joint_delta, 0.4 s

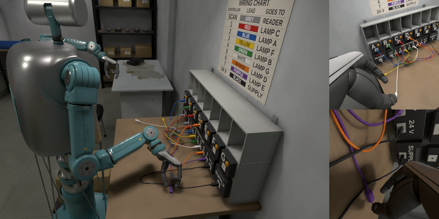R joints -13 14 8 117 -37 -90 22, 265 -488 35, -44 -50 -75, 74 -67 1, 14, tips 15 27 124, 15 67 125, 6 43 74. L joints 117 83 -116 130 112 -39 10, 360 197 289, -23 -46 -86, -83 56 -8, 16, tips 15 -25 124, 16 -68 125, 6 -43 74. Torso joints 356. Base. Camera -150 -930 692, 57 69 -46, 78 -62 3

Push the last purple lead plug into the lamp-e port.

R495497495462500538521499t500500500i500500500m500500500 L500500500500500500501501t500500500i500500500m500500500 B500500500
